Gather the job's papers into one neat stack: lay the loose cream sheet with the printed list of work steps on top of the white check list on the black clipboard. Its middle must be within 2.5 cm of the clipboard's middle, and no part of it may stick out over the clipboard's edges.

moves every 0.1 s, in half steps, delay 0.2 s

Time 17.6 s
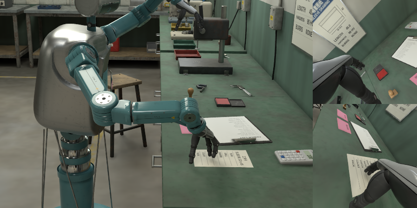C518 R543668620496600497573505568092t515493624i521600625m504601625e459619608 L540579796500600500400500500096t515512623i521394624m504394625e479571845

Re502524512
Re504532516
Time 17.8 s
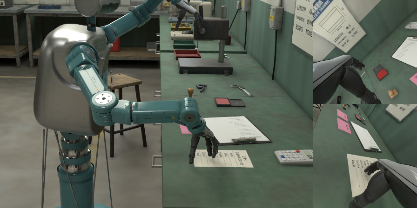C518 R543667620496600496573505568092t515493624i521600625m504601625e459620608 L540579796500600500400500500096t515512623i521394624m504394625e479571845

Re506532518
Re508534520
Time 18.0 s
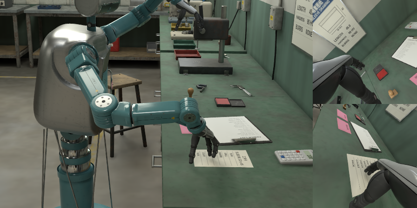C518 R543667620496600497573505568092t515493624i521600625m504601625e459623610 L540579796500600500400500501096t515512623i521394624m504394625e479571845

Re508528520
hold
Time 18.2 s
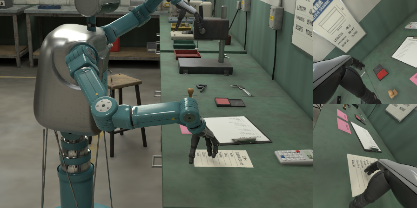C518 R543667620496600497573505568092t515493624i521600625m504601625e460627612 L540579796500600500400500500096t515512623i521394624m504394625e479571845

hold
hold
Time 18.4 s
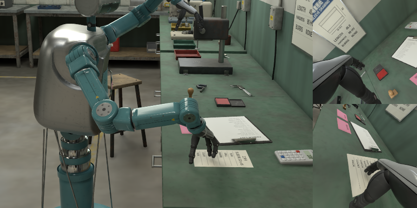C518 R543668620496600497573505568092t515493624i521600625m504601625e460628613 L540579796500600500400500501096t515512623i521394624m504394625e479570845

hold
R500502500
R500506500
R500510500
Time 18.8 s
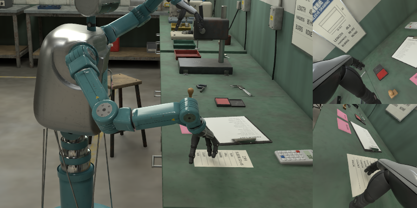C518 R543668620496600497573505568092t515493624i521600625m504601625e460628613 L540579796500600500400500501096t515512623i521394624m504394625e479571845

R500512500
R500512500
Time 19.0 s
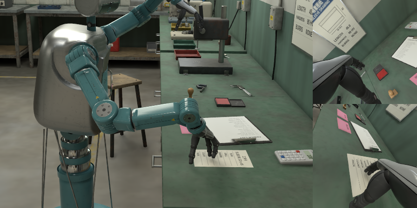C518 R543668620496600496573505568092t515493624i521600625m504601625e460629614 L540579796500600500400500500096t515512623i521394624m504394625e479571845

R500512500
R500512500
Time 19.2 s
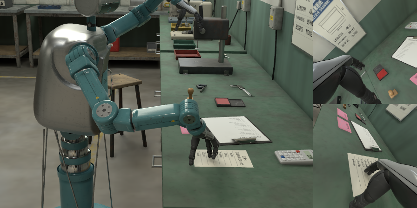C518 R543670620496600496573505568092t515493624i521600625m504601625e460629614 L540579796500600500400500500096t515512623i521394624m504394625e479571845

R500500500
hold
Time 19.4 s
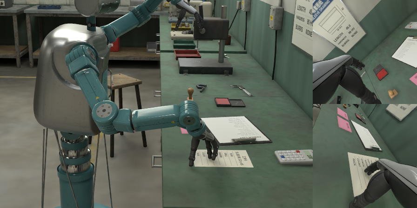C518 R543670620497600497573505568092t515493624i521600625m504600625e460629614 L540579796500600500400500500096t515512623i521394624m504394625e479571845

hold
hold
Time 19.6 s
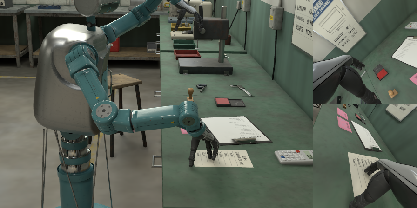C518 R543670620497600497573505568092t515493624i521600625m504601625e460629614 L540579796500600500400500500096t515512623i521394624m504394625e479571845

hold
R500500500
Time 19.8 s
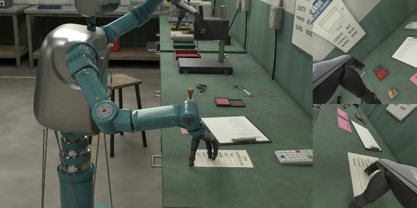C518 R543670620496600497573505568092t515493624i521600625m504601625e460629614 L540579796500600500400500500096t515512623i521394624m504394625e479571845

R492502500
R478504500500504500500
R462506502500508500500
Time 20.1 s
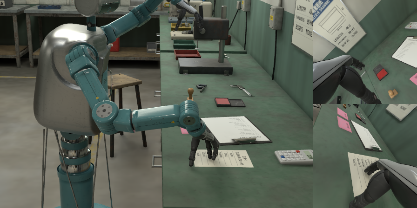C518 R543670620496600497573505568092t515493624i521600625m504601625e460629614 L540579796500600500400500500096t515512623i521394624m504394625e479571845

R448504502500508500500
R438504502500510502500m500498501
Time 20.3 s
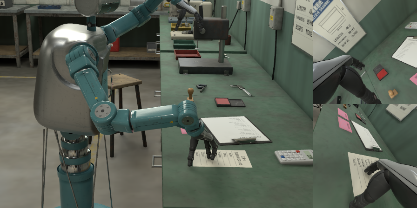C518 R540670620497600497574505567093t515493624i521600625m504601625e455630612 L540579796500600500400500501096t515512623i521394624m504394625e479571845

R436504504500510502500
R436504504500510502500
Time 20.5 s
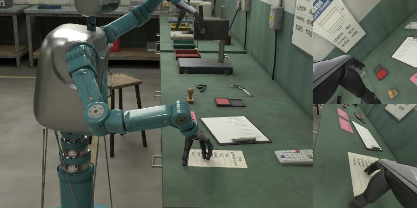C518 R536670620497600497576504565093t515493624i521600625m504602625e451630610 L540579796500600500400500501096t515512623i521394624m504394625e479571845

R436504504500510502500
R434508504504512498500
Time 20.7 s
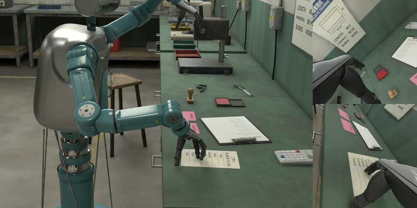C518 R528670620497600497579504561093t515493624i521600625m504601625e439627606 L540579796500600500400500501096t515512623i521394624m504394625e479571845

R434514504512510488500m501498500
R434518502516510478500
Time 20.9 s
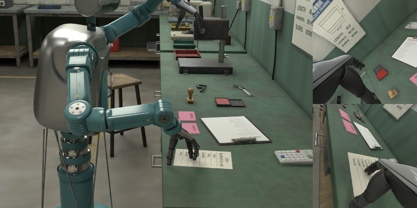C518 R521670621498600497581503558092t515493624i521600625m504601625e431626604 L540579796500600500400500501096t515512623i521394624m504394625e479571845

R438518500518510474500m501497500
R446518500518508472500
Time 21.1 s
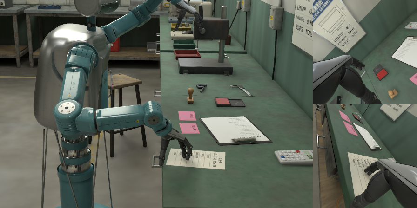C518 R515671621505600502583495555092t515493624i521600625m504601625e420630607 L540579796500600500400500501096t515512623i521394624m504394625e479571845

R456520498518504470500
R464520498518502472500
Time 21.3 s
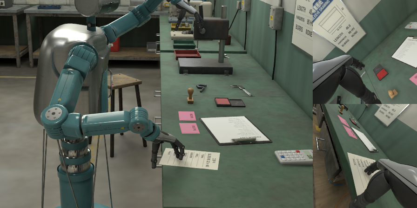C518 R510673622513599507584485552092t515493624i521600625m504600625e415634610 L540579796500600500400500501096t515512623i521394624m504394625e479571845

R472520498516500474500
R482516500512500480500m499500501
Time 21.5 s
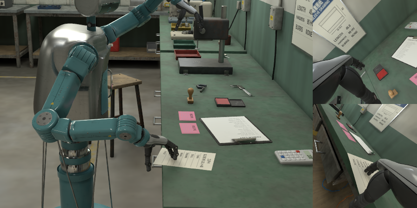C518 R505675622527595515582469548091t515493624i521600625m505599625e405642620 L540579796500600500400500501096t515512623i521394624m504394625e479571845

R492510500506500490500
hold
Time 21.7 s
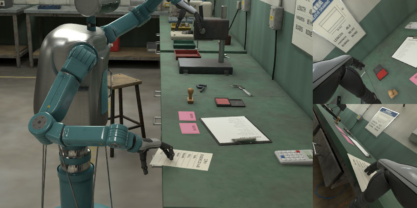C518 R503677622535591521579459546092t515493624i521600625m505600625e402646625 L540579796500600500400500501096t515512623i521394624m504394625e479571845

hold
hold
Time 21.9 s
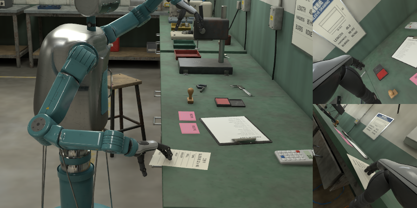C518 R502677622538590522577456545092t515493624i521601625m504601626e402646626 L540579796500600500400500501096t515512623i521394624m504394625e479571845

R500496500506500492500t500503500i500497500m500498500
R500494498510500484500t500506500i500495500m500496499
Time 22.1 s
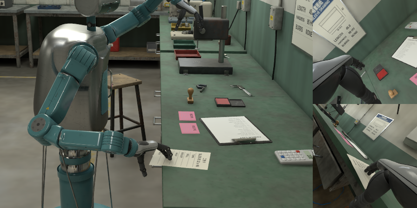C518 R502677622538590522577456545092t515493624i521601625m504601626e402646626 L540579796500600500400500500096t515512623i521394624m504394625e479571845

R502498498512500478500t500506500i500495500m500496499
R502504500514500478500t500506500i500495500m500496500
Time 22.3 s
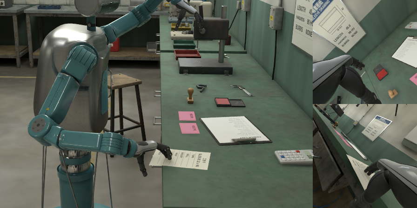C518 R502676622543586526575450544087t515496624i521597625m504598626e402648628 L540579796500600500400500500096t515512623i521394624m504394625e479571845

R500508500514500478500t500506500i500495500m500495500
R500508498512500478500t500506500i500495500m500495500
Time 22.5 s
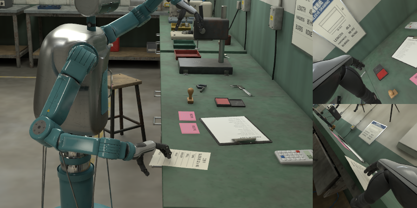C518 R503676622550581530570442541080t516500624i521594625m504596625e403651631 L540579796500600500400500500096t515512623i521394624m504394625e479571845

R500506498512500478500t500506500i500495500m500495500
R500504500512500480500t500505500i500495500m500495500
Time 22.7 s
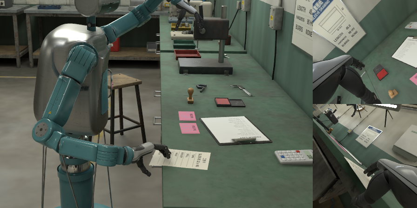C518 R503677622557575533565434538073t516504624i521591625m504593625e404654635 L540579796500600500400500500096t515512623i521394624m504394625e479571845

R500502500508500488500t500505500i500495500m500495500
R500500500t500505500i500495500m500495500
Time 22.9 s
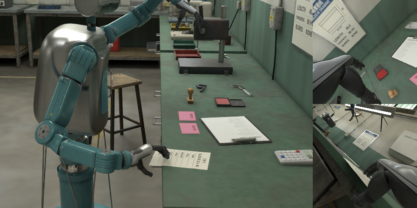C518 R503677622561570536561429536068t516506624i521589625m504591625e405655636 L540579796500600500400500500096t515512623i521394624m504394625e479571845

R500496500t500505500i500495500m500495500
R500494500t500505500i500495500m500495500
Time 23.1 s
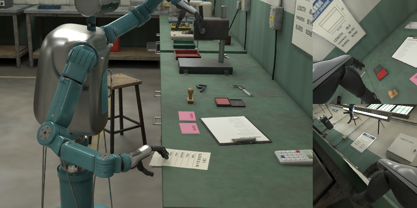C518 R503677622564567538558426534061t516510624i521585625m504587625e407657638 L540579796500600500400500500096t515512623i521394624m504394625e479571845

Ri500495500m500495500
R500496500t500504500i500495500m500495500
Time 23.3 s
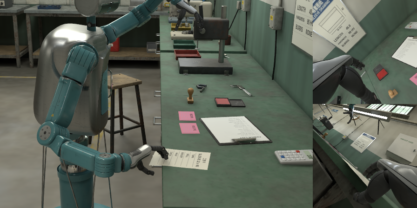C518 R503676622564567538558426534055t516513624i521582625m504584625e407657638 L540579796500600500400500500096t515512623i521394624m504394625e479571845

R500494500t500504500i500495500m500495500
Ri500495500m500495500
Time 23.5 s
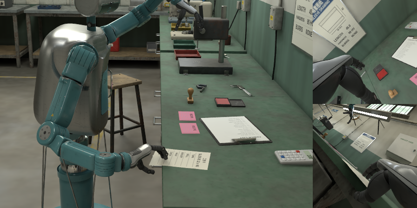C518 R503676622564567538558426534050t516515624i521579625m504581625e406657638 L540579796500600500400500500096t515512623i521394624m504394625e479571845

R500496498t500504500i500495500m500495500
R500496500i500495500m500495500
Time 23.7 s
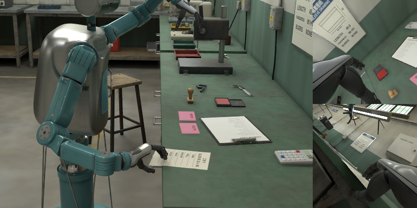C518 R503675622564567538558426534045t516517624i521576625m504577625e406656638 L540579796500600500400500500096t515512623i521394624m504394625e479571845

R500494500t500504500i500495500m500495500
R500494500t500504500i500495500m500495500
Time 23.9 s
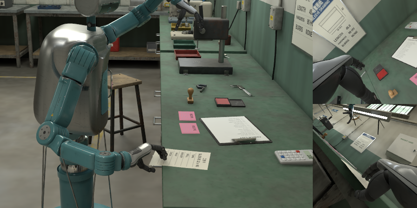C518 R503675622564567538558426534040t516519624i521573625m504574625e406656637 L540579796500600500400500501096t515512623i521394624m504394625e479571845

Rt500504500i500495500m500495500
R500496500t500504500i500495500m500495500
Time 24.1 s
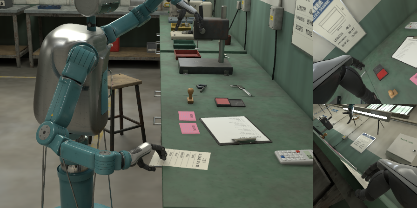C518 R503674622564567538558426534034t516521624i521569625m504571625e406656637 L540579796500600500400500501096t515512623i521394624m504394625e479571845

R500494500t500504500i500495500m500495500
R500494500t499504500i500495500m500495500
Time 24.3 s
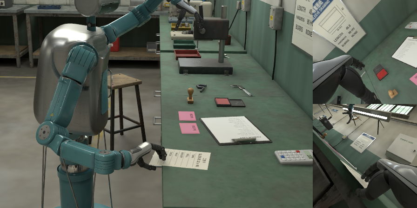C518 R503674622564567538558426534029t516523624i521566625m504568625e406656637 L540579796500600500400500500096t515512623i521394624m504394625e479571845

R500494500t499504500i500495500m500495500
R500492500t500504500i500495500m500495500
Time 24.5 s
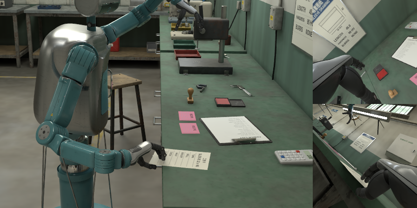C518 R503673622564567538558426534024t515525624i521563625m504565625e406656637 L540579796500600500400500500096t515512623i521394624m504394625e479571845

R500492500t500505500i500495500m500495500
R500492500t500505500i500494500m500495500
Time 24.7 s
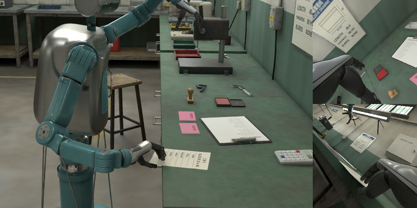C518 R503672622564567538558426534018t515528624i521560626m504562625e406656637 L540579796500600500400500500096t515512623i521394624m504394625e479571845

R500492500t500505500i500494500m500495500
R500492500t500505500i500494500m500495500
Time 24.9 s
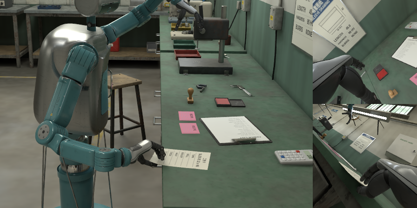C518 R503672622563568538558426534012t515531624i521557626m504559625e405656637 L540579796500600500400500500096t515512623i521394624m504394625e479571845

R500492500t500505500i500494499m500495500
R500492500t500505500i500494499m500495500
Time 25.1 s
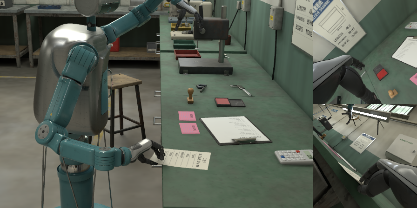C518 R503671622563568538558426534006t515534624i521554626m504556625e405655636 L540579796500600500400500500096t515512623i521394624m504394625e479571845

Rt500505500i500495499m500495500
R500498500t500505500m500494500
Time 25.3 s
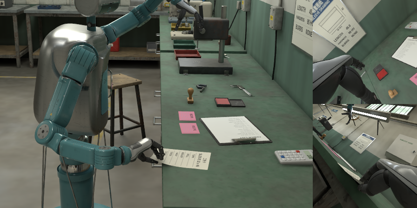C518 R503670622563568538558426534000t515536625i521550625m504553626e405655636 L540579796500600500400500500096t515512623i521394624m504394625e479571845

Rt500506500
Rt500507499m500496499
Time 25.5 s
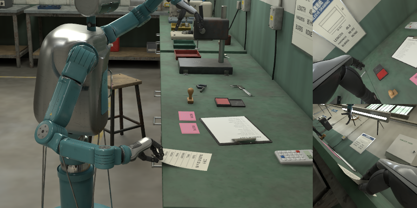C518 R503670622563567538558426534000t515537625i521550625m504550626e405655636 L540579796500600500400500500096t515512623i521394624m504394625e479571845

Rt500508497i500495498
Rt501512496i499492497m501495497
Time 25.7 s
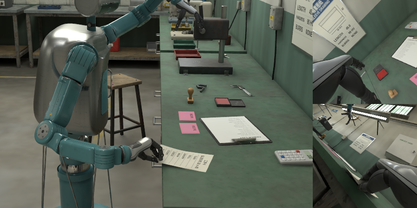C518 R503670622563567538558426534000t515537626i521550626m504549627e405655636 L540579796500600500400500500096t515512623i521394624m504394625e479571845

Rt501515495i499490496
Rm501495497
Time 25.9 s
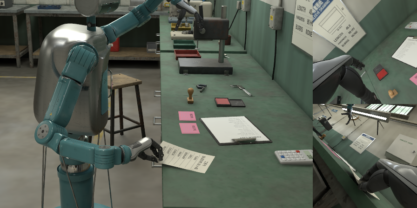C518 R503670622563567538558426534000t515537625i522550625m504549626e405655636 L540579796500600500400500500096t515512623i521394624m504394625e479571845

hold
hold
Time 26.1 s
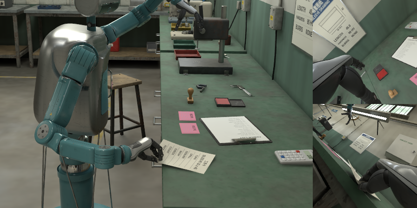C518 R503670622564567538558426534000t516538625i522549625m504549626e405655636 L540579796500600500400500500096t515512623i521394624m504394625e479571845

hold
hold
